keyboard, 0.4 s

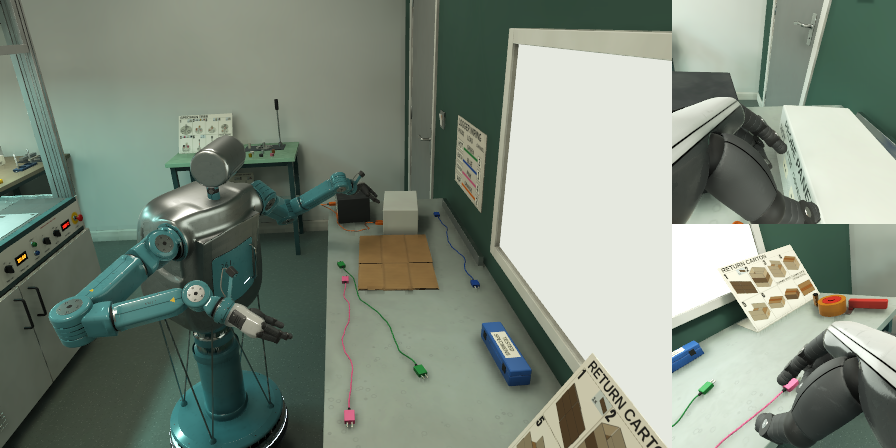R -164 684 958, 72 57 39, 47 0 -88, 22, tips 15 21 124, 15 73 126, 6 44 74. L 140 710 1940, 77 64 3, 3 0 -100, 39, tips 15 -9 124, 15 -84 125, 6 -43 75. Base. Camera 867, -2 39 92, 100 5 0

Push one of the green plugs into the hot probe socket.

R> x1 L> d5 f30 w18
